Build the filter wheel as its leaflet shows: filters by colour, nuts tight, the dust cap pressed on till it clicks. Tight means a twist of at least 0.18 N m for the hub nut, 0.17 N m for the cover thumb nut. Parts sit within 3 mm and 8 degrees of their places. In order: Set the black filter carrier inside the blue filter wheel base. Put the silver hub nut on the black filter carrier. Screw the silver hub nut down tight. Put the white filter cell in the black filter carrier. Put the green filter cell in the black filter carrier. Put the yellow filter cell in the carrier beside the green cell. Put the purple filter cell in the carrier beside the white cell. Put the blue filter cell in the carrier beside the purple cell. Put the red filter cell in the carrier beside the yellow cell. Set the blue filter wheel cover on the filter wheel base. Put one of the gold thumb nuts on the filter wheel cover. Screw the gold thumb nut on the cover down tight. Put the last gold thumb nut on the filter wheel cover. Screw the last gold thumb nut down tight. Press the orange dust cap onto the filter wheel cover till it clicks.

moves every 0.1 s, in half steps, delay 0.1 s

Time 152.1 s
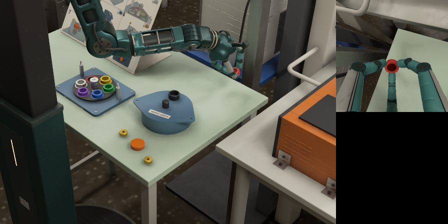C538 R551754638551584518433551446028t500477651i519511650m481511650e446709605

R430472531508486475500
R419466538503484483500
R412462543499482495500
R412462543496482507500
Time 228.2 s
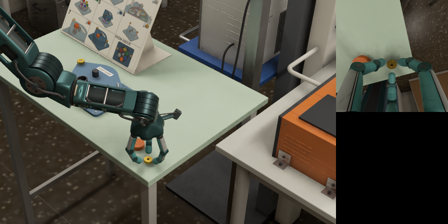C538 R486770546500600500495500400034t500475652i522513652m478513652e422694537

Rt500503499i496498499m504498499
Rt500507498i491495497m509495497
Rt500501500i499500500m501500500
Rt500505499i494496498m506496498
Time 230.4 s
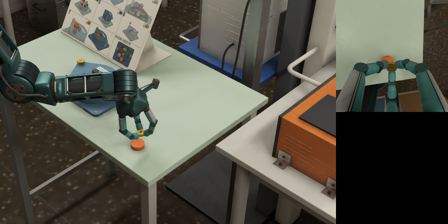C538 R479758566524597506524501403018t500482650i515509650m486508650e402705545

R467472591499466487500
R466474595497464493500
R466478595494464501500
R468480595492466506500
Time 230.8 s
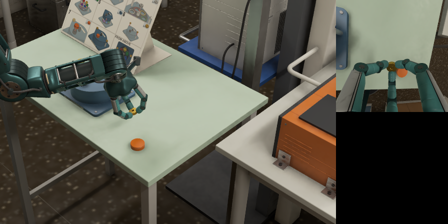C538 R472753585530595511547496412018t500482650i515509650m486508650e399706551

R471480592491468512500
R472478586488470516500
R474474580487470520500
R475472576487472520500
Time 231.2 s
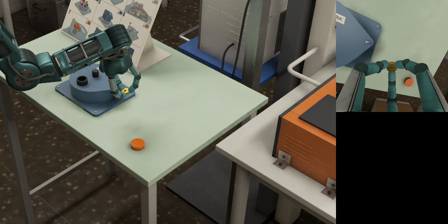C538 R465749604519598509566494425018t500482650i515509650m486508650e408701561

R478478569487474520500
R481490557487476520500
R487510540490480516500
R493526521495486511500
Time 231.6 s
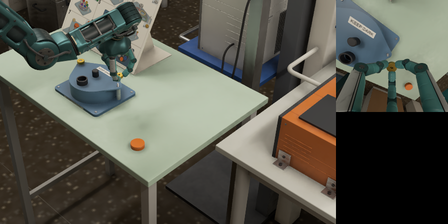C538 R460745617504600502579498439018t500482650i515509650m486508650e417692572

R498528508499492506500
R500518502500498502500
R500508500
hold
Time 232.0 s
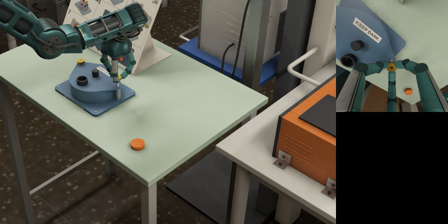C538 R460750619500600500582500443018t500482650i515509650m486508650e418690574

hold
hold
R500512498
R498522498
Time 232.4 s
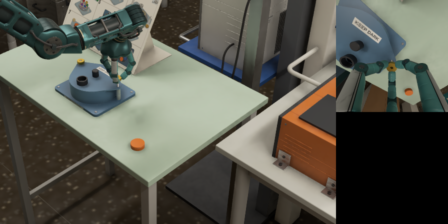C538 R460751619500600500582500443018t500482650i515509650m486508650e418690574

R498522498
R500516500
R500510502
R500506502500506500500
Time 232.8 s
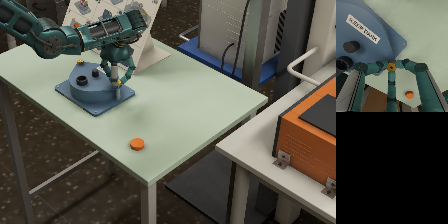C538 R460755619500600500582500443018t500482650i515509650m486508650e419690574

R500504502500546500500
R500502500500588500500
R498502500500612500500
R500502502500618500500
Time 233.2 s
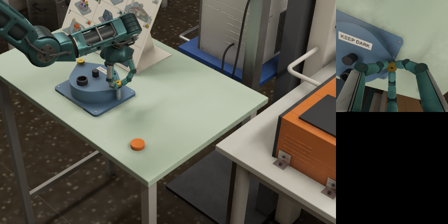C538 R460755619500600499543500410018t500482650i515508650m486508650e411696569

R500502502500618498500
R500502500500616498500
R500502500500616498500
R500502502500610498500t500514493i483490490m517490490
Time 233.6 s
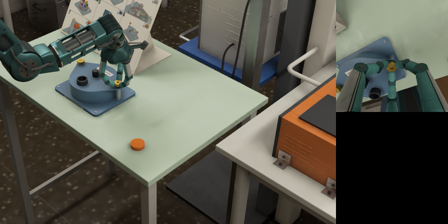C538 R459755619499600499462499407018t500482650i515508650m486508650e400703565

R500502502500570498500t500505498i494497497m506496497
R500502500500528498500t500499500i501500500m499500500
R500502500500504500500t500499500
R500502500500492500500t500498500i501501500m499501500
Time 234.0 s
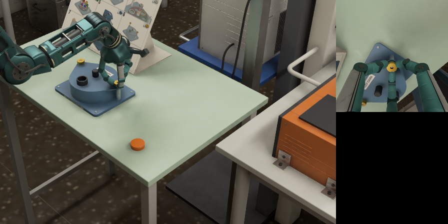C538 R459755619500600500435500424022t500480651i517510650m484509650e397704564

R500502500500452500500m499501500
R500500500500412500500t500499500
R502498500500390500500
R502498500500384500500
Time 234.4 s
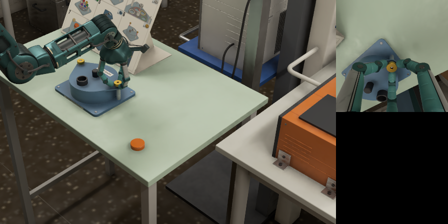C538 R459756619500600499482499402024t500479651i518510651m483510650e402702565

R502500500500384500500
R502500500502384502500t500499502i503502502m499501502
R502500502500384502500t500501502m500500502
R502498502500392500500t500502502m501499502
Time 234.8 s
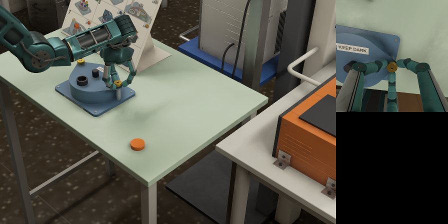C538 R459756619500600500561500421027t500478652i520511652m482510652e414694570

R500498502500430500500t500505500m503498500
Rt500509496i488493495m510494495
Rt500515492i479488489m520489488
R502498500500508500500t500510495i485492493m514492492
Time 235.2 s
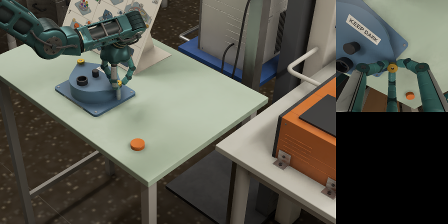C538 R459756619500600500582500443020t500483652i517510651m484509652e418690574

R502498500500546500500t500508496i489493495
R502498498500590500500
R500498498500612500500m512493494
R500498498500616498500t500510495i488493494m513492493
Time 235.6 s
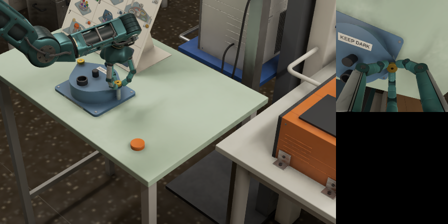C538 R459756619500600499543499410019t500482652i516509651m485509652e411697569

R500498500500616498500t500511495i487492493m514491492
R500498498500616498500t500512494i485492492m516490491
R498498498500616498500m515490491
R498498500502608498500t500509496i489494495m512493494
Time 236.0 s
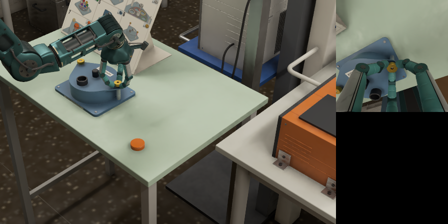C538 R460756619500600499461499408019t500482652i516509651m485509651e400703564

R500498500502568498500t500503498i496498498m504497498
R500498500500526500500t500499500i501500500m499500500
R498498500498504500500t500499500i501501500m499501500
R498500500498492500500t500498500i501501500m499501500
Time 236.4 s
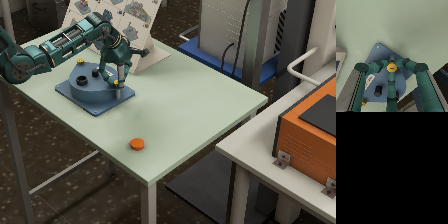C538 R460755619500600500435500424023t500481652i518510652m483510652e397704565

R498502498498452500500t500498500i502501500m498501500
R498502498500412500500t500495500i504502500m496502500
R500500498500390500500t500494500m496502500
R502500500500384500500m496502500
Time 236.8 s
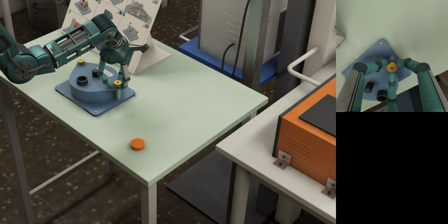C538 R459756619500600499482499402031t500476652i521512652m480512652e401702565

R504498501502384502500i502501500
R502500500502384502500t500502501i498499501m502499501
R500500500500384502500t500508501i497498501m504498501
R500500502500392502500t500504500i496498500m504498500
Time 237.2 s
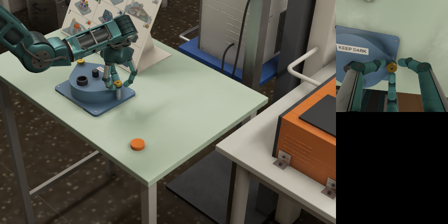C538 R460756619501600500561500421030t500477653i521512653m480512653e414694570

R500498502500430502500t500505500i495497500m505497500
R500498500t500503499i496498498m505497498
R498500498500496500500t500508497i490494495m510494495
R500500500500508500500t500508496i489494494m511493494
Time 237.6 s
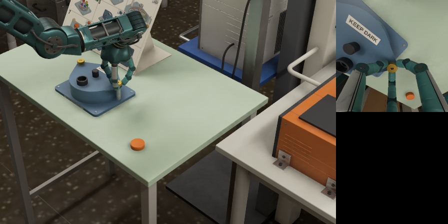C538 R459756619500600500582500443021t500481652i517510652m484509652e419690574

R500498500500546500500t500506497i492495496m509495496
R500498500500590500500t500507497i491495495m509495495
R500498498500612500500i491495495m510494495
R500498498500616498500t500509496i489493494m512493493
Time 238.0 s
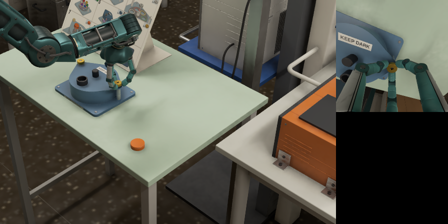C538 R460756619499600500543500409020t500482652i516509651m484509652e411697569

R498498500500616498500t500511495i487492493m514492492
R498498500500616498500t500512494i486492492m515491491
R498498500500616500500i485491492
R500498500500608498500t500509496i489493494m511493494
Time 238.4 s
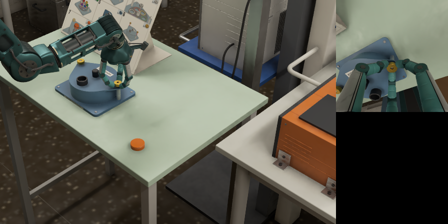C538 R460756619499600500461499408019t500482651i516509651m485509651e400703564

R500498500500568498500t500503499i496498498m504498498
R498496500500526498500t500499500i501500500m499500500
Rt500498500i501501500
R500500500498492500500t500498500i501501500m498501500
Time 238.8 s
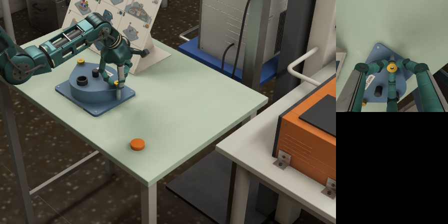C538 R459755619500600501435501424023t500480652i517510652m483510652e397704564

R500500498498452500500t500498500i502501500m498501500
R500500498498412500500t500496500i503502500m496502500
R500500500500390500500
R500500500502384502500t500497500
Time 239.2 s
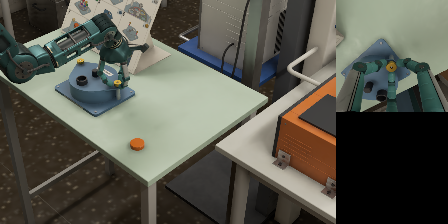C538 R459755619500600499482499402030t500477652i520511652m480511652e401702565

R502500500502382502500i502501500m498501500
R502500500500384500500t500502501i499499501m501499501
R502500500500384500500t500504501i497498501m503498501
R500498500500392502500t500504500
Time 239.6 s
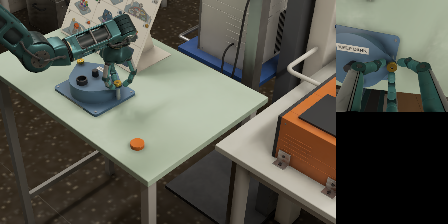C538 R460756619501600500561499421029t500477653i520512653m480512653e414694570

R500498500500432502500t500505500i495497500m505497500
R500500500500474502500t500504498i496498498m504498498
R500500500t500508497i490494495m510494495
R500498500500500500500t500511495i487492493m513492493
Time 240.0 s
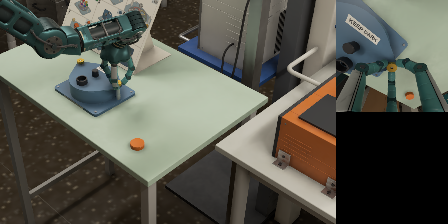C538 R459756619500600500583500444021t500481652i517510652m484509652e419689574

Rt500511495i486492493m514492493
Rt500511495i486492492m514492492
Rm513492493
Ri487492493
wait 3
R500498500500546500500
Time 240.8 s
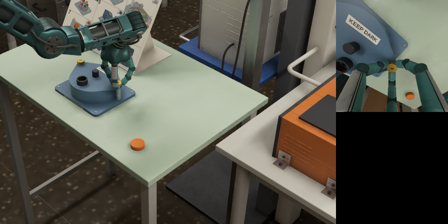C538 R460756619500600500582500443019t500482652i516509652m484509652e419689574

R500498500500592500500
R500496498500614500500
R500498498500616498500
R500498500500616498500
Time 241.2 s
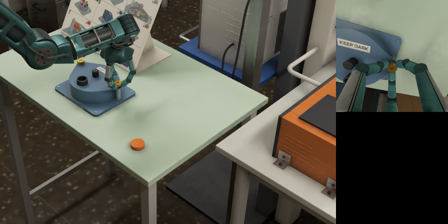C538 R460756619499600499534500406019t500482652i515509652m484509652e408699567

R500498500500616498500i488493494m512493494
R500498500500616500500
R500498500500608498500t500507497i491495496m509495496
R500496500500570498500t500503499i497498499m503498499
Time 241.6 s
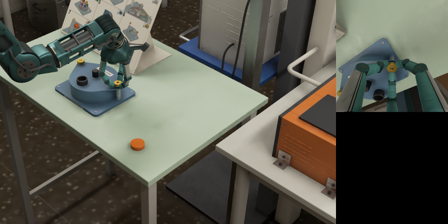C538 R460756619499600500453499412019t500482652i515509652m484509652e398704565

Rt500499500i501500500m500500499
R500498500500504500500t500499500m499500500
R500500500500492500500t500498499i501501499m499501499
R498500500500454500500t500497500i502501500m498501500
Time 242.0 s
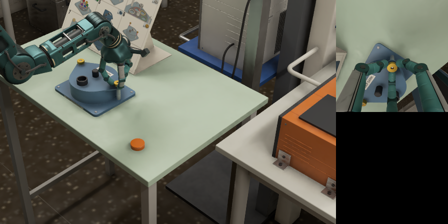C538 R460755619500600500436500423023t500481652i517510652m482510652e397704565

R498500500500412500500t500495500i504503499m496502499
R500502500500388500500t500495501i504503500m496502500
R502502500500384502500
R502500500500384502500m498501501
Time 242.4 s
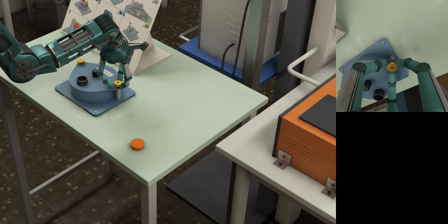C538 R459755619501600499493500400032t500476652i521512652m479512652e405701566

R500498500502384502500t500503500i499499501m501499501
R500500500502384502500t500505500i497498501m503498501
R500500500500392502500t500505500m504497500
R498498500500430500500t500505500i495497500m505497500
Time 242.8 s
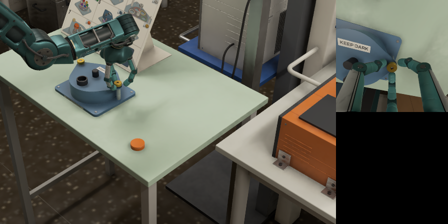C538 R460755619500600500569500427029t500478652i520512653m480512653e417691573

Rt500502500i497498499m503498499
Rt500507497i490494495m510494495
R500500500500508502500t500512494i485491491m516491491
R502500500500546500500
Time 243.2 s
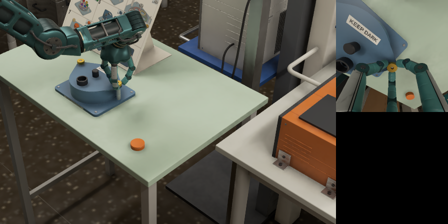C538 R459755619500600500582500443021t500482652i517510652m484509652e418690574

R502498500500588500500i486492493m514492493
R500498498500612500500m514492492
R500498498500616500500t500511495
R500498500500616498500
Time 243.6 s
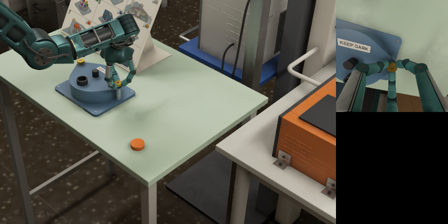C538 R460755619499600500533500406019t500482652i515509651m484509652e408699567

R500498500500616498500
R498498500500616498500
R498498500500608498500t500508496i490494495m510494495
R500498500500570498500t500503499i497498499m504498499
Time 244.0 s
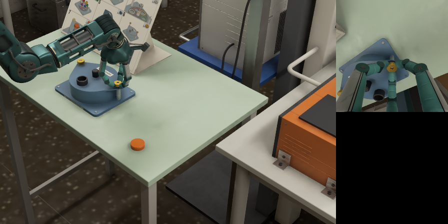C538 R460755619500600500453500412019t500482652i515509652m484509652e398704564

Rt500499500i501500500m499500500
R500498500500504500500
R500500500500492500500t500498499i501501499m499501499
R498500500500452502500t500498499i502501499m498501499
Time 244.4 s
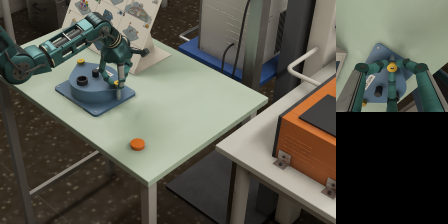C538 R460755619500600500436500423023t500481652i517510652m482510652e397704564

R498500500500410502500t500495500i504502500m496502500
R500500500500390500500t500495501i504503501
R502500500500386500500m497502501
R502500500500384500500
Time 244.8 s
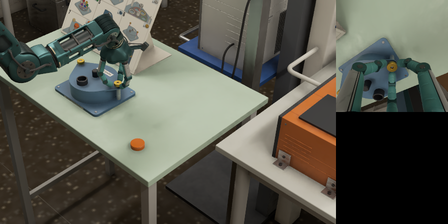C538 R459755619500600499492499400032t500476652i521512652m479512652e404701566

R502500500502382502500t500502500i498499500m502499500
R500500500500384502500t500504500i496498500m504498500
R500498500500392502500t500504500
R500498500500432502500t500504500i496498500m504498500
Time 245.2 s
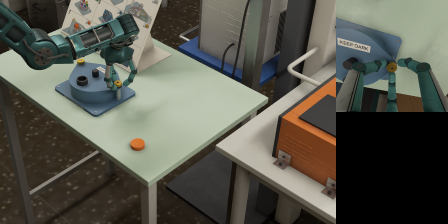C538 R460755619501600500569499428028t500478652i519511652m481511652e417691573

R500498500500474502500t500504500i496498500m504498500
R498500500500496500500t500505498i493496497m507496497
R498500500500508500500t500510495i486492492m514492492
R500500500500548500500t500512494i484491491m516491491
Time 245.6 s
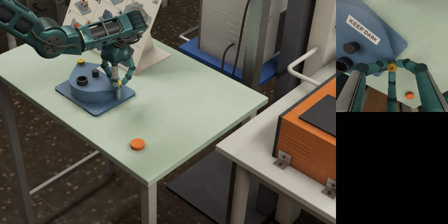C538 R460755619500600500582500443021t500481652i516509652m483510652e418690574

R500500500500590500500t500509496i488493493m512493493
R500498500500610500500t500507497i490494495m511494495
R500498500500614498500t500509496i488493494m513493493
R500500500500616498500t500511495i486492492m515492492
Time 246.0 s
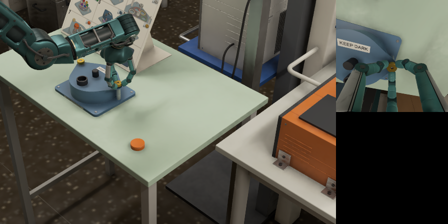C538 R460755619499600499533500406020t500482651i515509651m484509652e408699567

R498500500500616498500t500512494i485491491m516491490
R498498500500616500500m516491491
R500498500502608500500t500509496i489493494m512493494
R500498500502570498500t500503499i496498498m504498498
